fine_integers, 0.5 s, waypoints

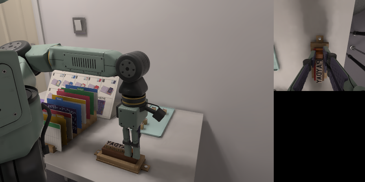R 501 -94 59, 1 0 -100, -100 -3 -1, 19. Base. Camera 116 -279 387, 86 40 -33, 42 -91 0
50096,-9369,5888,-22528,21826,-167,1892,0,0,0

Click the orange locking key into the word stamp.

50102,-9365,5639,-22486,21830,-149,0,-6,0,1
